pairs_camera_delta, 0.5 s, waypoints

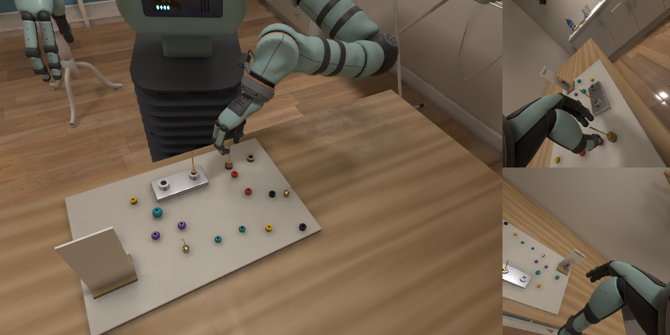R -280 -167 465, -8 64 76, 13 76 -63, 81, tips 13 -10 103, 18 89 104, 3 90 105. L -43 -50 651, -8 65 76, 68 -52 52, 23, tips 13 -22 104, 20 -57 105, 5 -57 105. Camera 1401, 8 -65 -76

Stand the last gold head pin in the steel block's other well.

L: position x=-2 y=+15 z=+18 rotation rx=-0.3 ry=+2.8 rz=+3.3 grip=-1 thumb thumb_x=+0 thumb_y=+0 thumb_z=+0 index index_x=+0 index_y=+0 index_z=+0 middle middle_x=+0 middle_y=+0 middle_z=+0
